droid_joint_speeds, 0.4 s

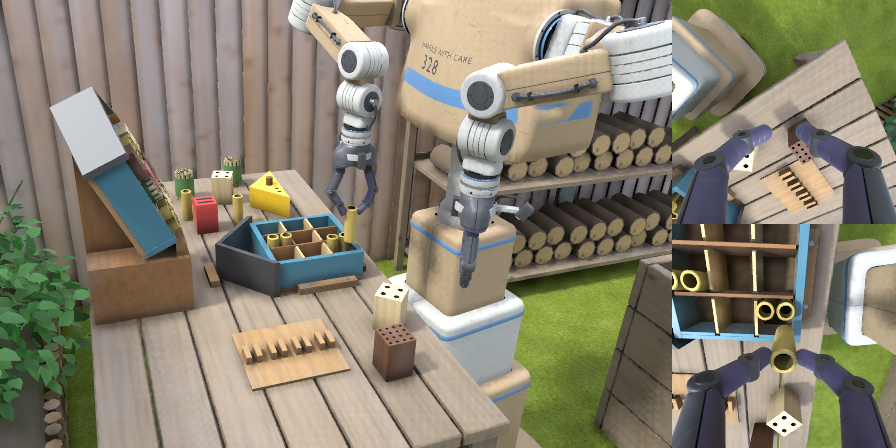R joints 96 -10 -111 93 -69 4 22, 308 -13 164, 1 0 -100, -99 16 -1, 20, tips 0 -19 145, 0 18 146. L joints 108 54 -121 127 -70 -2 30, 301 334 190, 1 -1 -100, 64 77 0, 22, tips 0 20 146, 0 -19 147. Torso joints 610. Base. Camera 960 1008 715, -46 -77 -44, -87 50 4

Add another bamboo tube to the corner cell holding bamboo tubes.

[-0.09, -0.02, -0.15, -0.03, 0.14, -0.09, -0.02, 0.96, 0.000, 0.000, 0.000, 0.000, 0.000, 0.000, 0.00, 0.00, 0.00, 0.00, 0.00, 0.00, 0.00, 0.82, 0.000, 0.000, 0.000, 0.000, 0.000, 0.000, 0.001, 0.000, 0.000, 0.000]
